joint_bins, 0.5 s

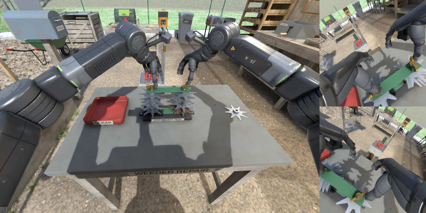R joints 105 33 -78 70 -96 68 -147, 666 -144 178, -5 26 -97, 98 17 -1, 87, tips 13 -7 123, 24 95 126, 7 95 125, -10 40 66, -21 39 59. L joints 102 13 -73 66 71 -72 48, 653 -21 179, -5 -25 -97, -98 17 0, 88, tips 15 9 123, 24 -94 126, 6 -95 125, -10 -41 66, -21 -39 60. Torso joints 203. Base. Head -3 34. Camera 150 -6 455, 75 -4 -66, -5 -100 1

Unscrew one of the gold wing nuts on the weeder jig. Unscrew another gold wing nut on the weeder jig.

130 126 125 148 121 129 152 207 130 132 129 128 128 128 128 128 128 128 128 128 128 128 128 126 142 132 132 132 127 117 207 128 123 129 128 128 128 128 128 128 128 128 128 128 128 128 128 128 128 128 128 128
